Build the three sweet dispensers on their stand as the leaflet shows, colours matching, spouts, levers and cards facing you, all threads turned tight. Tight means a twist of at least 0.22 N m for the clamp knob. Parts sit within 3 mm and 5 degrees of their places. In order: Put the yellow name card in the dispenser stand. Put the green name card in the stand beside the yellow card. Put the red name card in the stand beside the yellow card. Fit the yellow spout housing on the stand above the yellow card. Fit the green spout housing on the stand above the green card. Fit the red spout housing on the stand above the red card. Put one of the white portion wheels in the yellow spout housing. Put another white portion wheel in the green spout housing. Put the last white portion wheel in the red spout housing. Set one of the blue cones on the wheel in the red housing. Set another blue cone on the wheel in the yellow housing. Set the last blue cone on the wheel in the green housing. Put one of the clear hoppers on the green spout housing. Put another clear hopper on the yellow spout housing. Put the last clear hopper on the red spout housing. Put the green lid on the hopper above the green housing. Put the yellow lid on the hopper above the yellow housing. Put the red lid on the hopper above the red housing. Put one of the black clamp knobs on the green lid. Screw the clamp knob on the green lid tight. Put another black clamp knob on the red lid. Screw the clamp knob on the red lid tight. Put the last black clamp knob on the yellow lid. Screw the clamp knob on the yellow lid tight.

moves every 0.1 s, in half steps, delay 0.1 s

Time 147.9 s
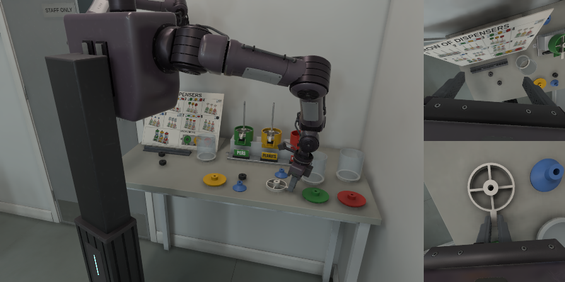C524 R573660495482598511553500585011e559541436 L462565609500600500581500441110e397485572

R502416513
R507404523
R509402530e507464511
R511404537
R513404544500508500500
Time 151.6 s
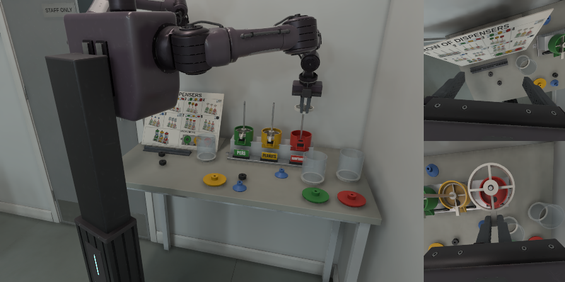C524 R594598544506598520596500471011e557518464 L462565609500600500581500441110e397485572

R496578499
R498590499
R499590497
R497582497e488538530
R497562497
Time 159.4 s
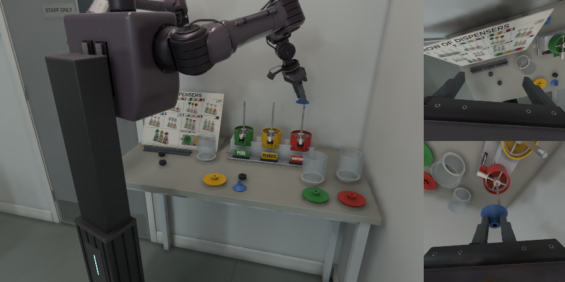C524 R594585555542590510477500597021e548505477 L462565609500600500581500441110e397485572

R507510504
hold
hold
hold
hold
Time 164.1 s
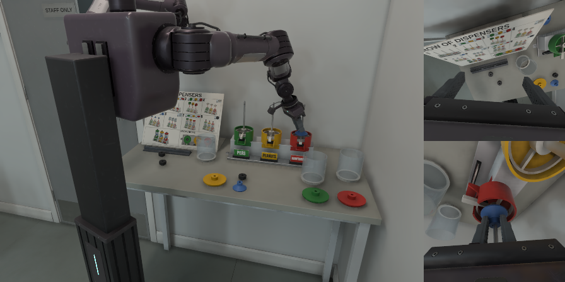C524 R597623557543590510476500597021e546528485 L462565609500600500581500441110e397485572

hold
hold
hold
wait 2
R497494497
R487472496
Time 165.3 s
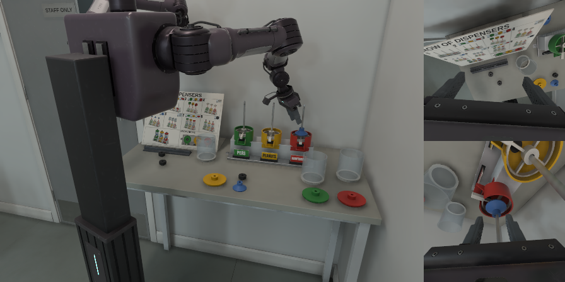C524 R588610554543589511476500597042e551518477 L462565609500600500581500441110e397485572

R415496431500492500500e519480449
R415508431499490502500
R416518430499490502500
R418526430499492502500
R421534433498492499500
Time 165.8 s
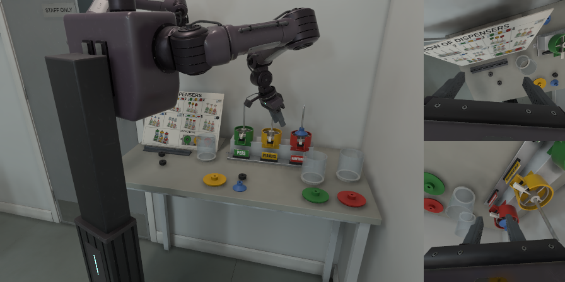C524 R566609536542589515468499595042e557514462 L462565609500600500581500441110e397485572

R422542436498492499500
R424550437499490502500e503520497
R427554440499490502500
R431558443500492500500
R432564444500492500500
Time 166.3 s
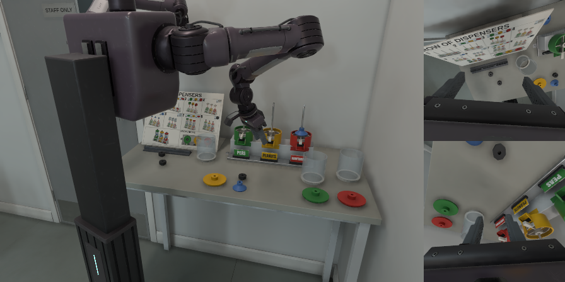C524 R545621518540590518460500592042e558519459 L462565609500600500581500441110e397485572

R434568444499490502500e499560502
R437566449499490502500e496564501
R446562454500494500500e491560508
R458556463500496500500e491558497
R470546475e494546492
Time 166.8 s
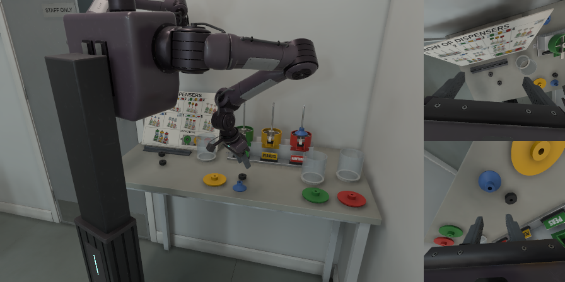C524 R527640504539590521453500588042e557535461 L462565609500600500581500441110e398485572

R484532486e494524500
R494516494
hold
hold
hold
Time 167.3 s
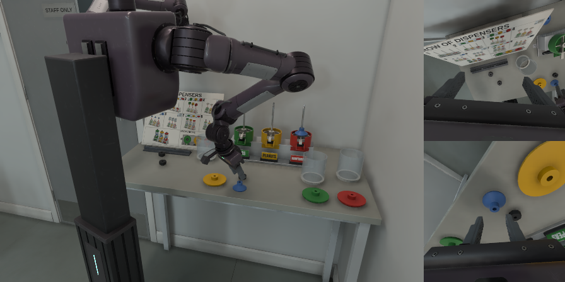C524 R523648501538590521452500588042e556542460 L462565609500600500581500441110e398485572

hold
hold
R498498499
hold
R498500499
R498500499
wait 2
R497516497
R497532497e494520498
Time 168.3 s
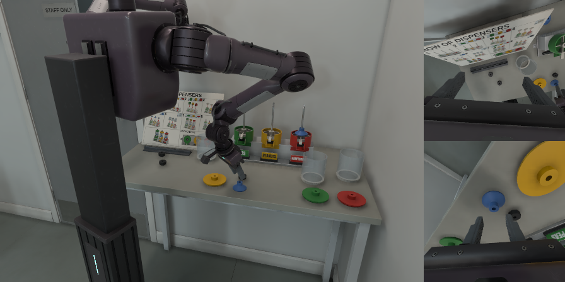C524 R523648501538590521452500588042e556542460 L462565609500600500581500441110e398485572

R498534499e495526490
R498530499e495520496
R497524497
R499518497
R498510499
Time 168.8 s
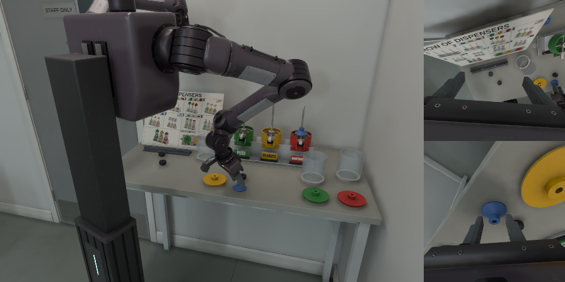C524 R523656501538590521452500588042e554547460 L462565609500600500581500441110e398485572

hold
hold
R499498497501500498460
R499498497501500498460
R499500497500500500460
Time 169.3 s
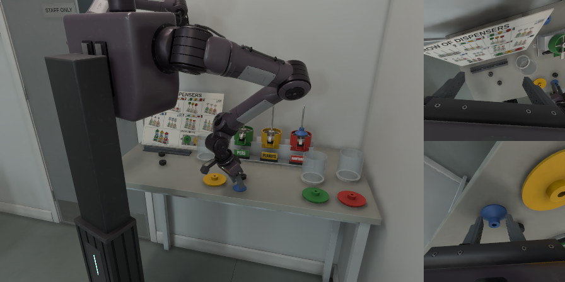C524 R523658501539590521452500588042e554548460 L462565609500600500581500441110e398485572

R501500498500500500463
R501498498
hold
hold
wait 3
R501482503
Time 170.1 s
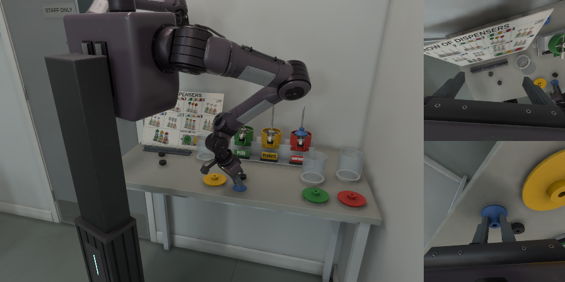C524 R523658501539590521452500588020e554548460 L462565609500600500581500441110e398485572

R506460508
R515440524500502500500
R526428541500504500500
R535422554500508500500e506464513
R537420559500508500500e504458520
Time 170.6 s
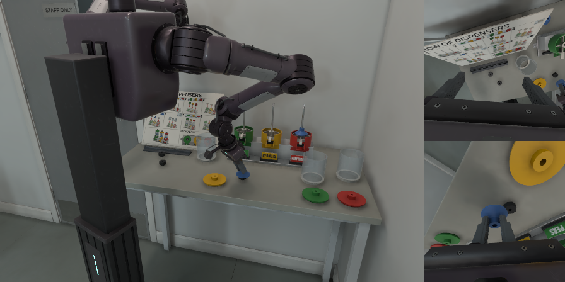C524 R527643508539590521454500589020e556543458 L462565609500600500581500441110e398485572

R538420561500508500500e503454522
R538422561501510498500e498440537
R538422561501510498500e495420547
R538422561500508500500e490416543
R540422562500508500500e483420537
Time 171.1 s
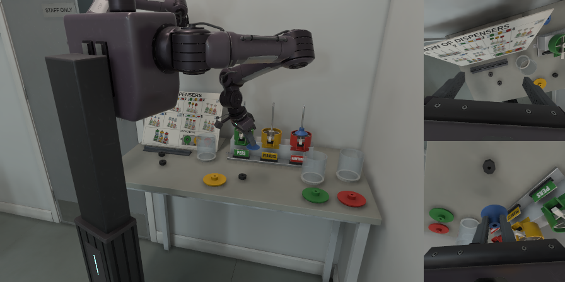C524 R539622526541590517462499592020e556527466 L462566609500600500581500441110e397485572

R540424562500508500500e481432532
R540426562500508500500e477440530
R540426564500508500500e472444533
R542426565500508500500
R543426565501508498500
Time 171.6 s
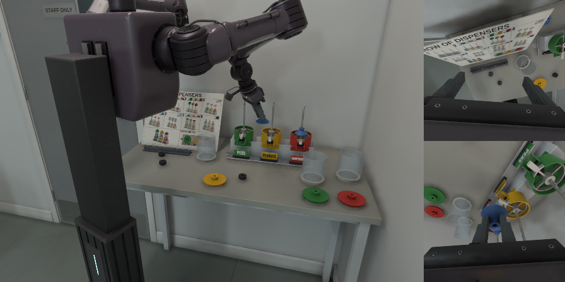C524 R551601544542590514469500595020e551507474 L462566609500600500581500441110e397485572

R543432565501510498500
R543438567502508501500e459470547
R542450565502506501500e456474549
R536466556e463498547
R522498535
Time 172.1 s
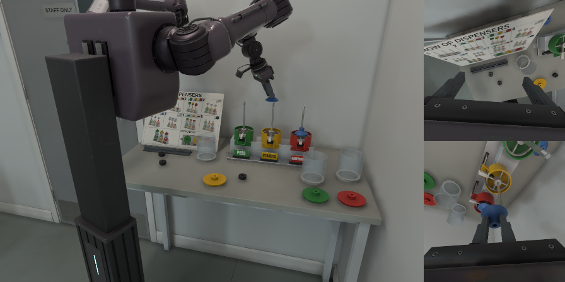C524 R563584563542590511476500597020e542499484 L462565609500600500581500441110e397485572

R512518515501500498500
R507514504
hold
hold
R497498495
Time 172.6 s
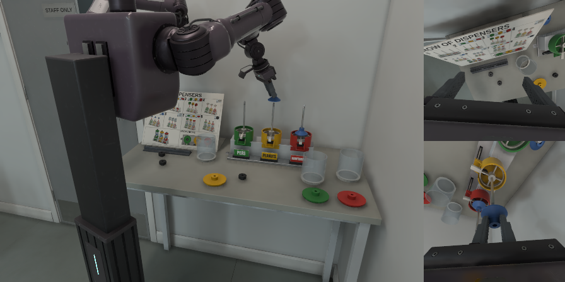C524 R566587567543590511476500597020e539502489 L462565609500600500581500441110e397485572

hold
hold
hold
R500500494
hold
hold
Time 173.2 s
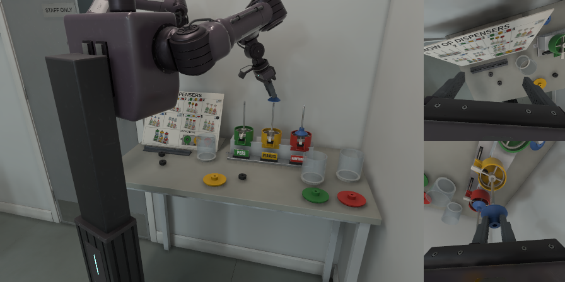C524 R565587567543590511476500597020e539502488 L462566609500600500581500441110e397485572

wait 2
R499504497
R499510496
R497514495
R497514495
R499520496
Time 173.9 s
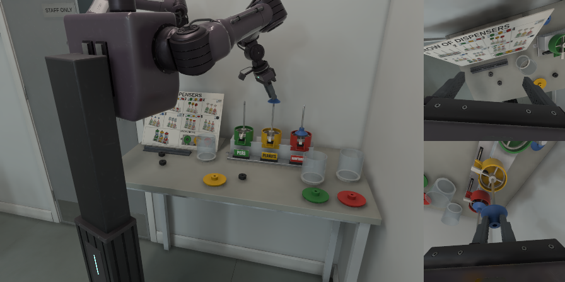C524 R565589567543590511477500597020e539503489 L462565609500600500581500441110e397485572

R499524497
R499522497
R499516496
R499508496
R499502496
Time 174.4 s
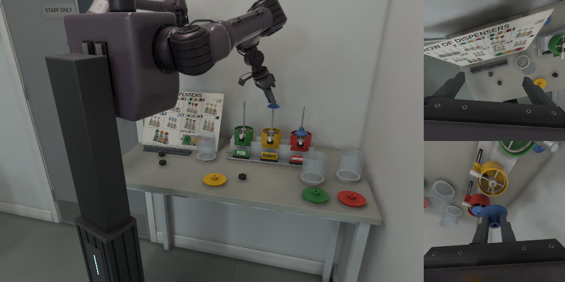C524 R565595567543590511476500597020e540506490 L462565609500600500581500441110e397485572

hold
hold
R499520497
R499546497
R499566496
R499578496
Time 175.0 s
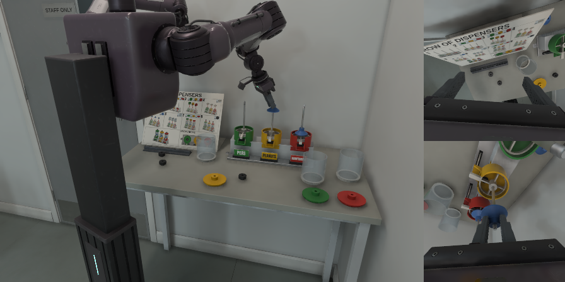C524 R565600567543590511477500597020e540509491 L462565609500600500581500441110e397485571

R499576497e496558511
R499564496
R500548494
R499534496
R499522497
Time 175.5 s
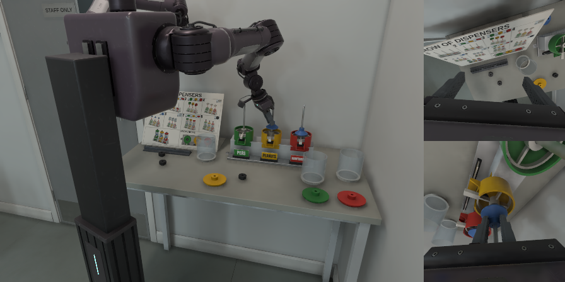C524 R565619566543590511477500597020e539521493 L462566609500600500581500441110e397485572

R499516497
R499508497
R499502496
hold
hold
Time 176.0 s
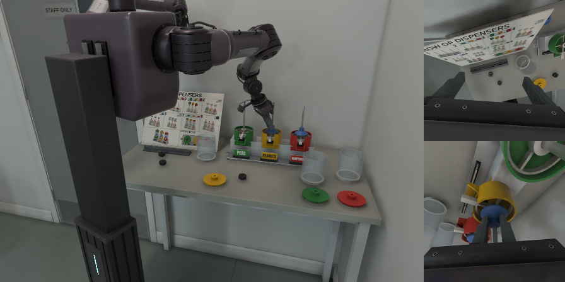C524 R565623567543589511476500597020e539524494 L462565609500600500581500441110e397485572

hold
R499498496500500500516
hold
R501498498
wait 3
R497494495
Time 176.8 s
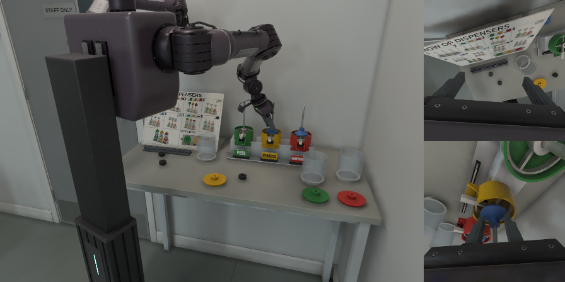C524 R565623567543589511476500597036e538524494 L462565609500600500581500441110e397485572

R490474492
R480448491500498500506
R469424492500486500500
R465412492500470500500
R467422497500446500500
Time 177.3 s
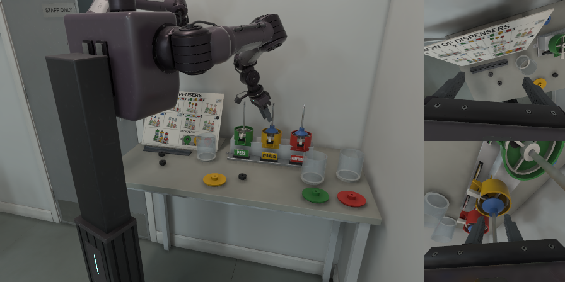C524 R560611566542589514469500595036e541517491 L462566609500600500581500441110e397485572

R470444501500426500500e529448446
R456474504499420502500e525468451
R439496505499418502500e521490463
R433510505500418500500e517498470
R429512506500418500500e517514474
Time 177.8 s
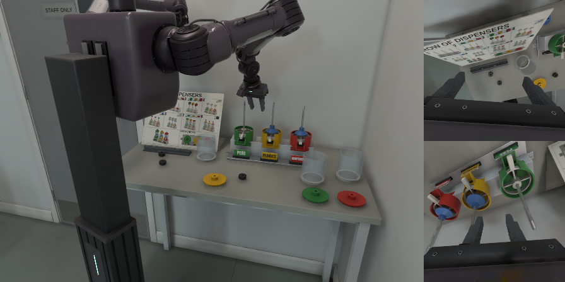C524 R547601567523590538414500551042e549505477 L462565609500600500581500441110e397485572

R427514503499416502500e514520484
R429514499499416502500e506512496
R431514498502418501500
R431516498500418500500
R431516498500416500500e487516532
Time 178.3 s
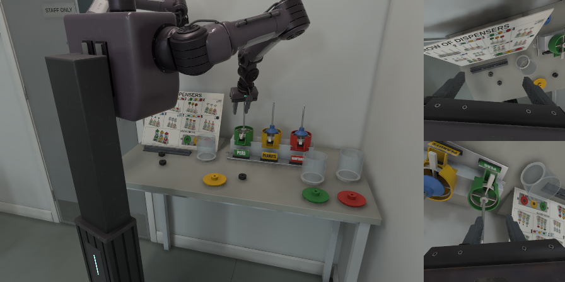C524 R528606568488590542403500474042e552507472 L462565609500600500581500441110e397485572

R432516496500418500500e487520533
R432518494500430500500e480514540
R437516494500444500500e472504545
R449512495500468500500
R463508498
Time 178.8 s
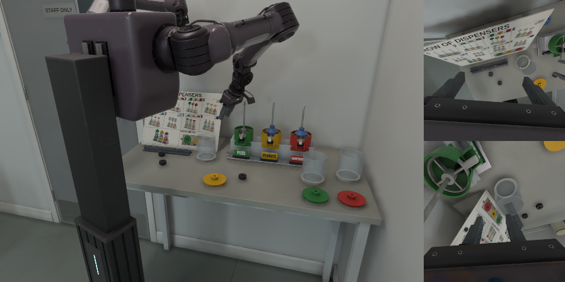C524 R510611567465590526439499421042e547510482 L462566609500600500581500441110e397485572

R480504497
hold
hold
hold
hold
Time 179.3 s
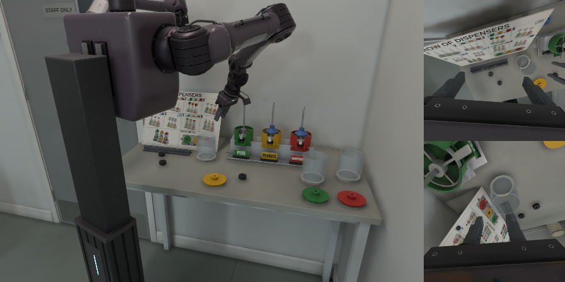C524 R506612568465590526440499420042e545510484 L462565609500600500581500441110e397485572

hold
R501498496
hold
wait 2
B502498504
B509494516
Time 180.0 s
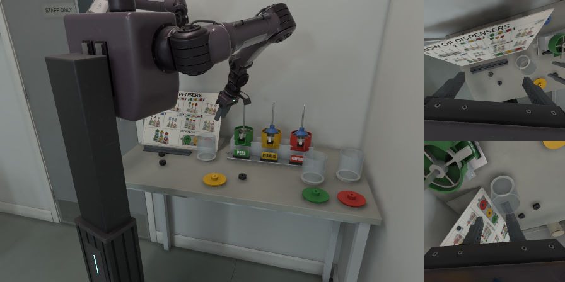C524 R506612567465590526440499420042e545510484 L462565609500600500581500441110e397485572

R501500498 B518488533
B526483548
B532480559
B535479563
B535479563
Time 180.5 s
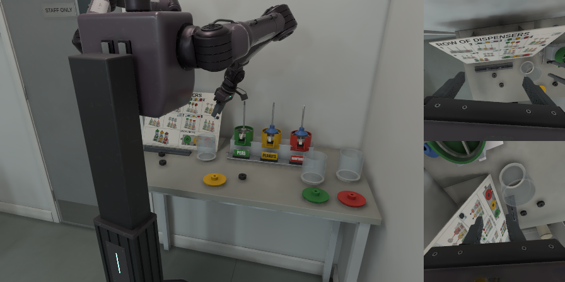C524 R502612585461590520454499411042e553511505 L451566619500600500589500455110e395485571

B531481557
B524485546
B516490531
B507495514
hold
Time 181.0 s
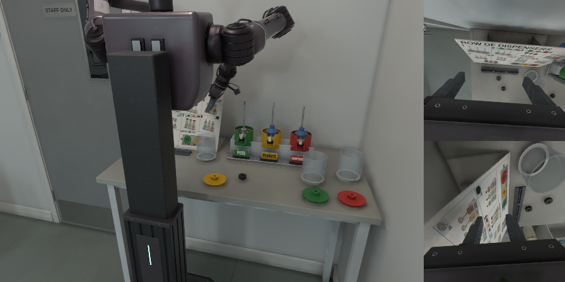C524 R493612602458590512471499404042e558510535 L438566627500600500596500471110e389485569

hold
hold
hold
hold
R514476503
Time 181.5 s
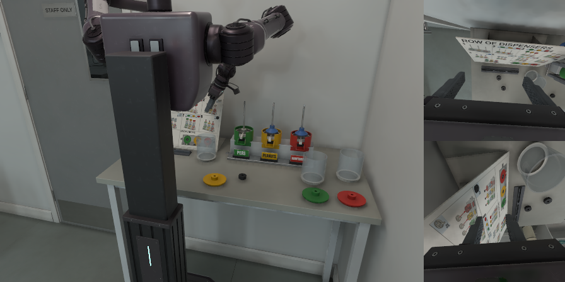C524 R493612601458590513470500404042e558510536 L438565626500600500596500471110e389485569

R529454501
R558454503
R587472504e529496476
R599502508e530518480 L502496494
R596532509e522538491
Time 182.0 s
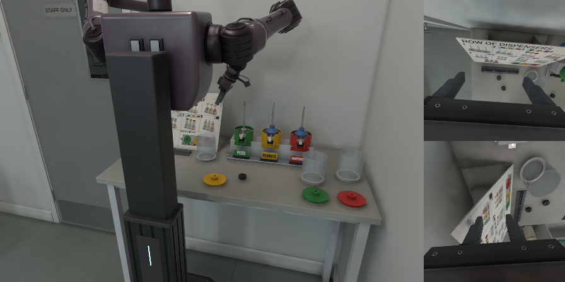C524 R508604604458590513470500404042e564506531 L437565626500600500596500471110e389485569

R588558508500498500500e515550499
R575572508e504554508
R566580505e496562511
R558584503e491566514
R554586501
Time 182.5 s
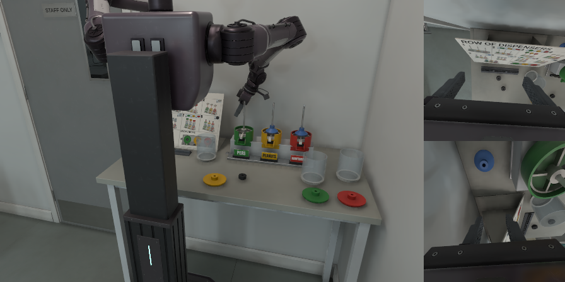C524 R531622606458590512471499404042e568519529 L438565626500600500596500471110e389485569

R550586502
R543580504
R533570503
R519550500
R509534497
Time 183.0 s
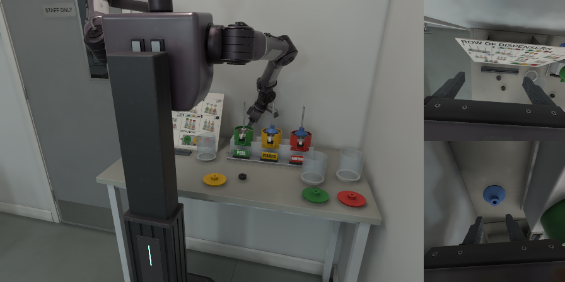C524 R543645608458590512472499404042e563535533 L438565626500600500596500471110e389485569

R503516497
hold
hold
hold
hold
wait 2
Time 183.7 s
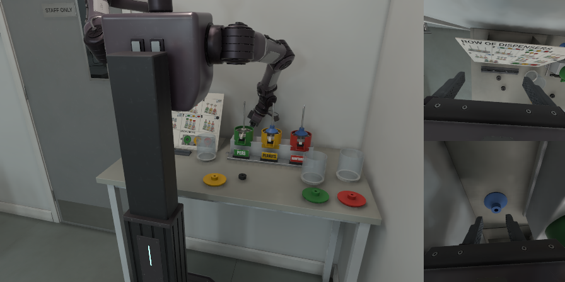C524 R543648608458590512471500404042e561539534 L438565626500600500596500471110e389485569

R497496495
hold
R497498495
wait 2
R498514493
R497530491500498500500
